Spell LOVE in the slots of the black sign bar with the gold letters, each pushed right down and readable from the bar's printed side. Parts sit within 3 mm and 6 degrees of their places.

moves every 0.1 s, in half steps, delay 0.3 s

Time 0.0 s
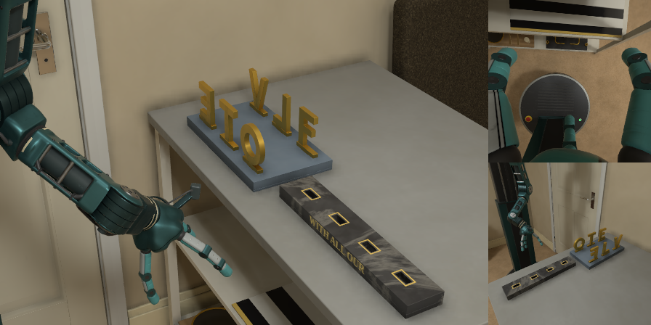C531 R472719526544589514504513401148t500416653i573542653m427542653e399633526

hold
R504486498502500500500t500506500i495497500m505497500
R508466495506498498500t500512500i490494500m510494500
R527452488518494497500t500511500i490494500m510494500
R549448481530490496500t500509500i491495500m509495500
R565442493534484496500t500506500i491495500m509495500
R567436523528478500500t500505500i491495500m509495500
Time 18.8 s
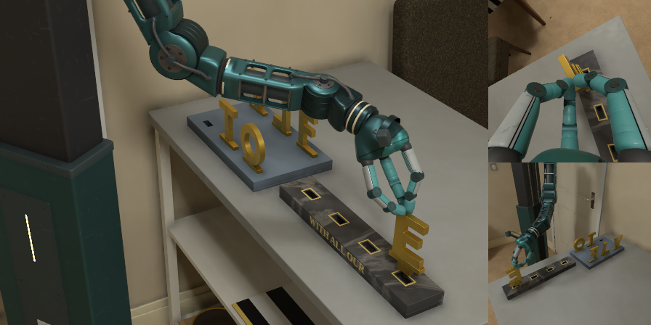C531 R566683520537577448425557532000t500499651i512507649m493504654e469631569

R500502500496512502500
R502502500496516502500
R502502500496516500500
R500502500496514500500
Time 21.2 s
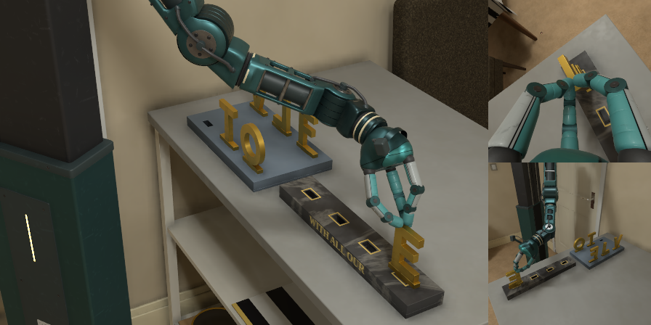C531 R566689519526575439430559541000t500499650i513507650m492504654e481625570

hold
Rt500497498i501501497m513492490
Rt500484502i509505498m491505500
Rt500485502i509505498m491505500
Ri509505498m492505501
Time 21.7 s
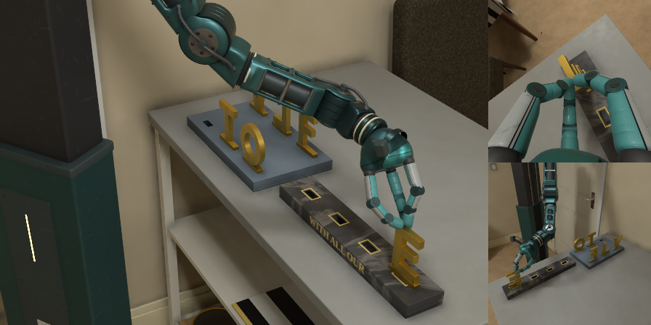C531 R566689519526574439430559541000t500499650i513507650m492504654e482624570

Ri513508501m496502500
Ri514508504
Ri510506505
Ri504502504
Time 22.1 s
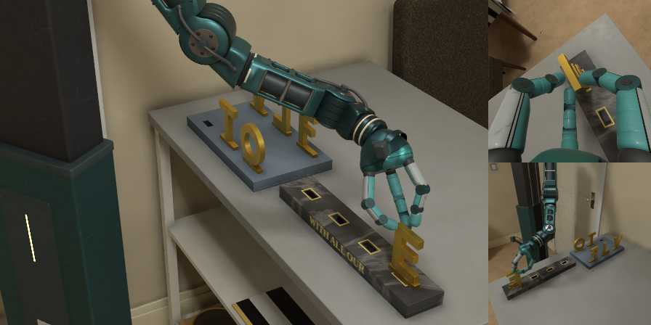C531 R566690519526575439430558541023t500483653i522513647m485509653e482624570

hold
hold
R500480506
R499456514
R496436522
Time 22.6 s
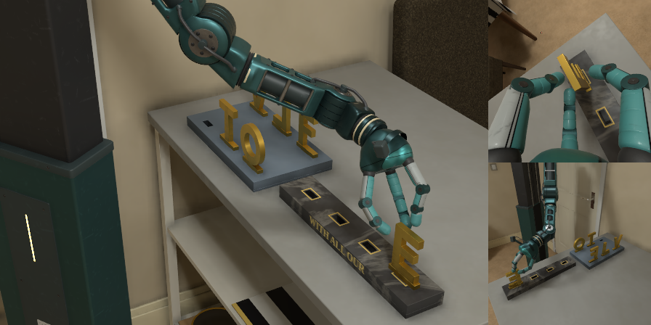C531 R566690519526575439430558541033t500483653i534520652m485509653e482624570

R494428528502500498500
R484434549513500489500
R475446572528502480500
R464470586540502473500
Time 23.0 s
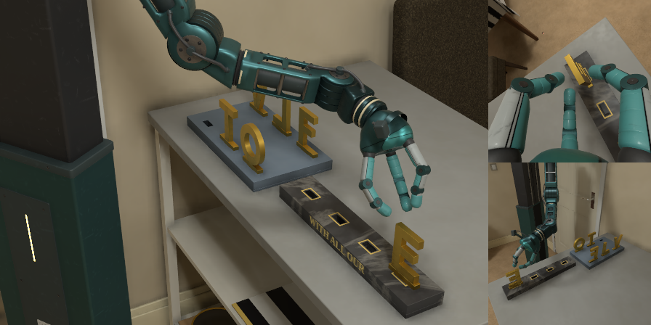C531 R565680523526575439430558542033t500483653i534519653m485509653e476628572

R462492587546502471500
R458506587550502473500
R458508587554502476500
R458510587555504482500
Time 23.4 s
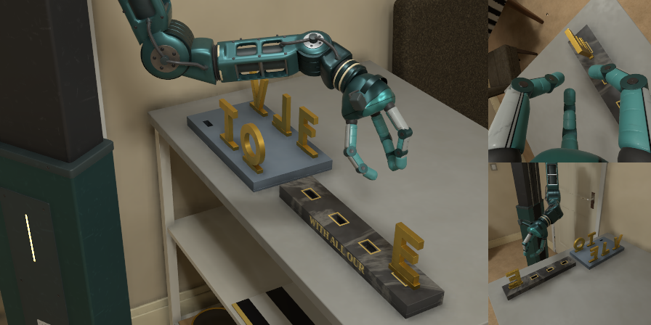C531 R560671538538582456439558555033t500483653i534519653m485509653e463633575

R456508585557504488500
R456508587559504494500
R454508587558504502500
R454508587557504512500
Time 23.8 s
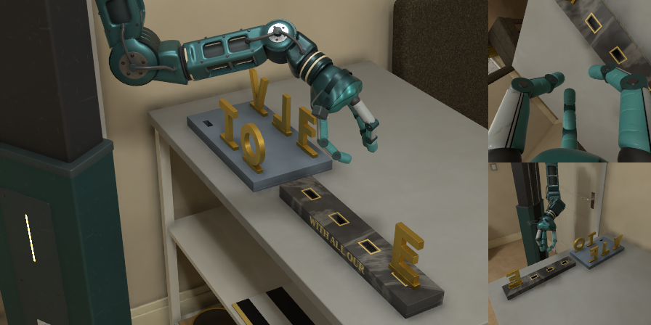C531 R551673558550586488449540576033t500483653i534519653m485509653e448637577

R456508587555504520500
R460510587552504528500
R464516588550504534500
R470524590545502537500
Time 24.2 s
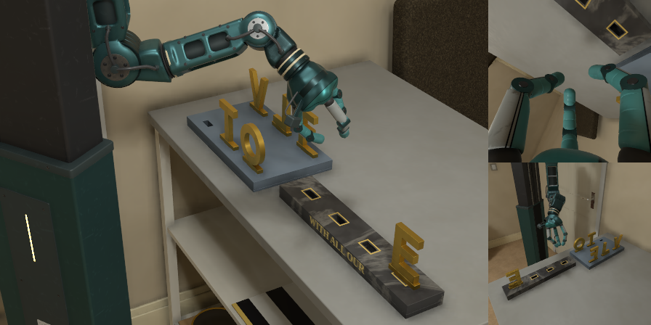C531 R540674577547585523451504587033t500483653i534519653m485509653e440638577

R473532592543498541500
R477536595539496545500
R481536597535498549500
R483526597526500554500
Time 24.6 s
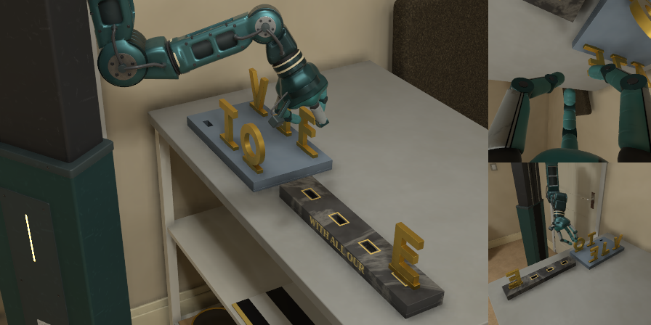C531 R532678597528582551457464583033t500483653i534519653m485509653e443638577

R485512597518502555500
R485494593508506557500
R484482589500510558500
R484480581492510554500
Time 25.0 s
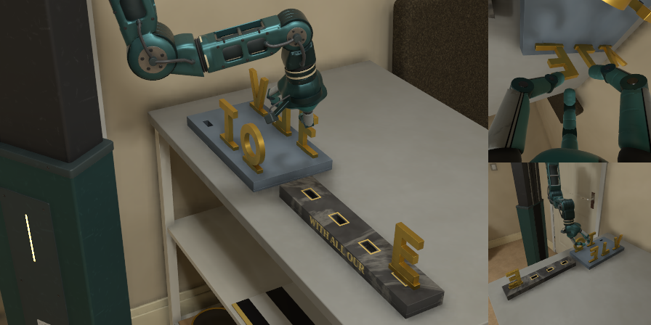C531 R527684618499573568476433571033t500483653i534519653m485509653e455636579

R487486571489508547500
R490502555492506533500
R493514538495504520500
R495514518
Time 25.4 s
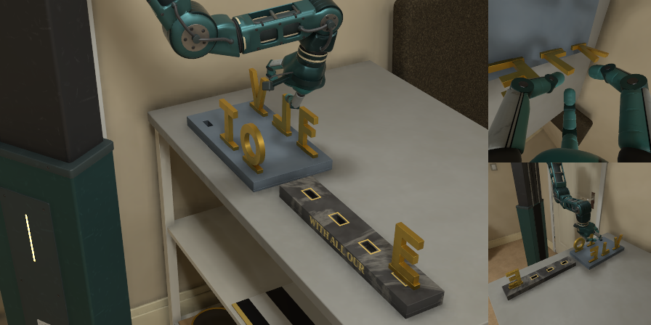C531 R522681636476569568508431572033t500483653i534519653m485509653e472629588

hold
hold
hold
hold
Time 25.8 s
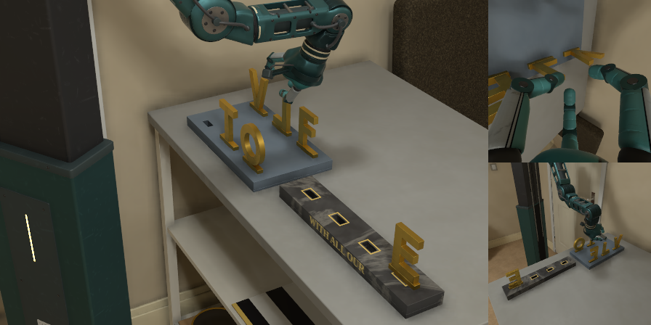C531 R521683643469568567518435574033t500483653i534519653m485509653e480623594

hold
R502502500
hold
R502500500
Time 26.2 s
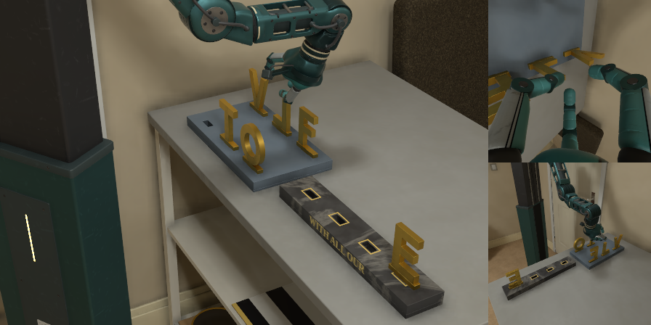C531 R520683643469568567518435574033t500483653i534519653m485509653e480623594

hold
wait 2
Rt500509500i489494501m489506499
Ri491495503
Ri491495503m488507500
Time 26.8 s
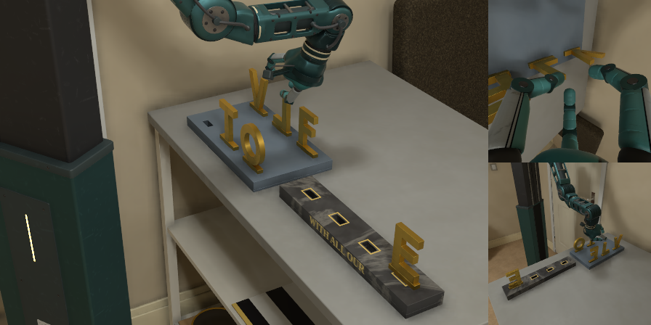C531 R521683643469568567518435574033t500483653i534519653m485509653e481623594

Ri490494501m489507500
Ri488493499
Ri486492497m495503500
Ri488493497
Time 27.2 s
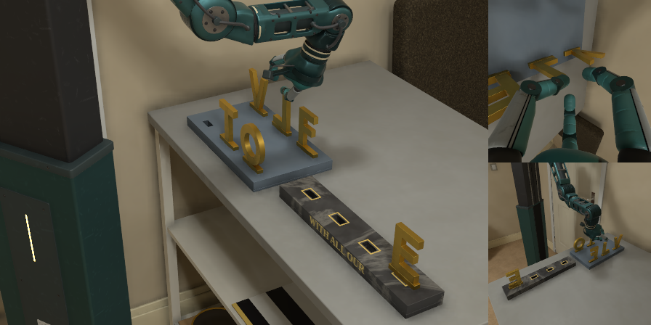C531 R521683643469568567518435574029t500491653i525514656m473516652e481623594

hold
hold
hold
hold
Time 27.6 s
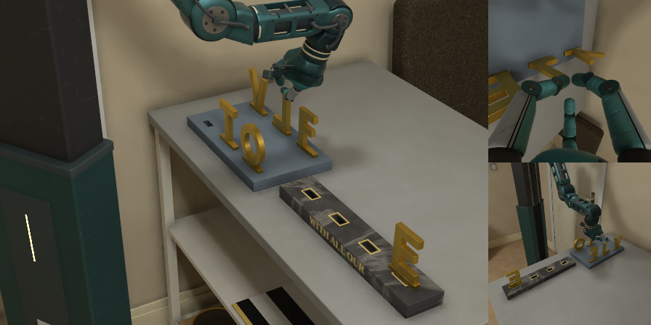C531 R521683643469568567518435574022t500491653i509505653m467519652e481623594

hold
R498500500
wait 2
R500498500
hold
R500502500t500503500i497498500m502499501
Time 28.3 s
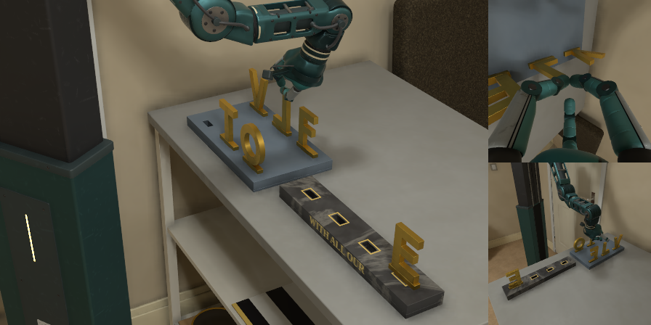C531 R521683643469568567518435574021t500491653i508505653m467519652e481623594

R498516506t500504500i496498500m504498501
R497532512498500500500m504498500
R497544516m505497500
R499546518m505497500
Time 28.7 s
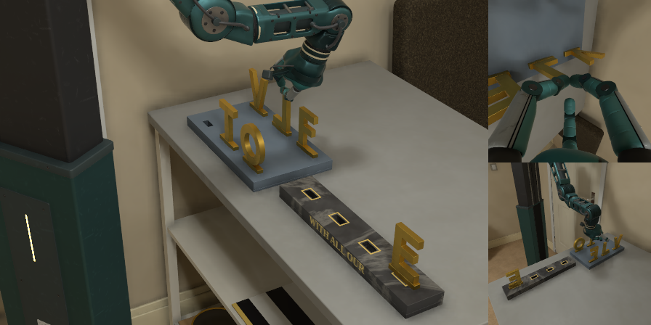C531 R521684643469568567518435574019t500492653i507504653m467519653e481623594

R501540516m505497500
R501530512m505497499
R500516506m505497499
R500504502m505497500
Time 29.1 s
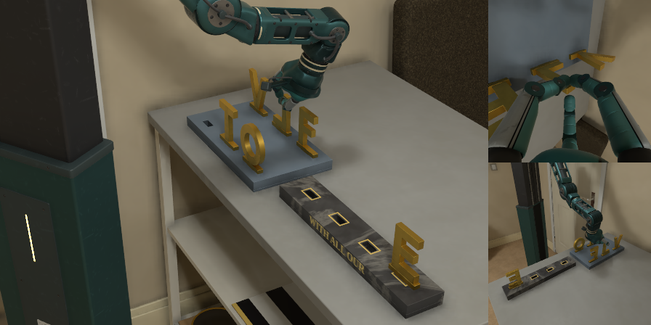C531 R520693646469568566518436575014t500493654i507504654m473516653e483621596

hold
Rm504498500
Rm505497500
Rt500508496i490494494m507496497
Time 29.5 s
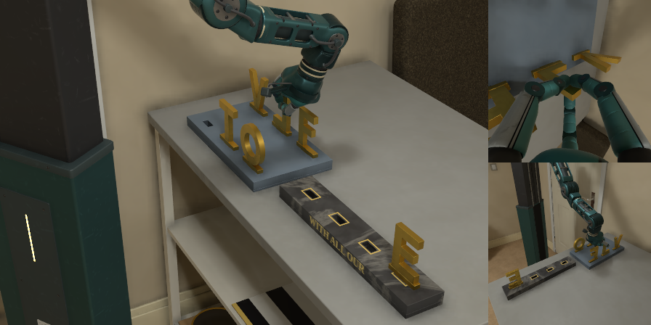C531 R520696647469568566518436575010t500493654i507504654m479512652e485618598

Rt500521487i474485480m523487486
Rt500532476i462478463m535480472
Rt500534473i460477457m538478468
Rm537479469
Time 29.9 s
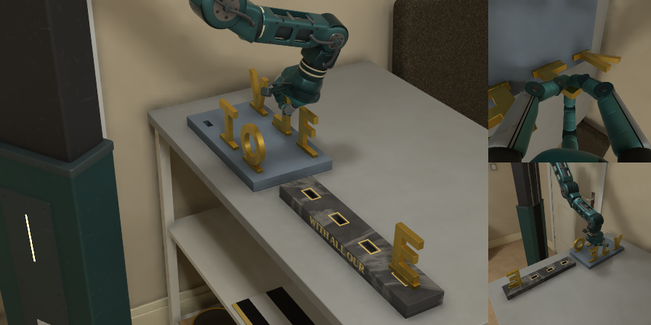C531 R520696647469568566518436575007t500493654i506504654m481511653e485619598

hold
hold
R500484500
R500470500
R500464500
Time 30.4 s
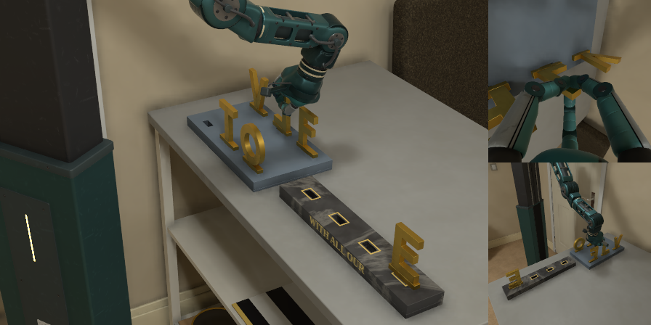C531 R520696647469568566518436575004t500495652i505503653m483510651e485619598

R500468500
R500480500m536479470
hold
hold
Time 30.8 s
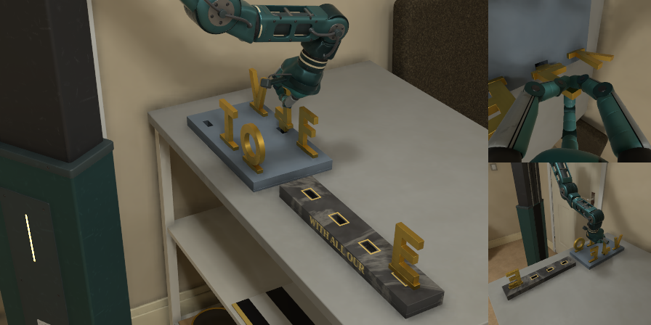C531 R520690647469569566518436575004t500495652i505503653m483510651e483621597

hold
R500484502498510500500
R502470502494520498500
R500478502488534495500
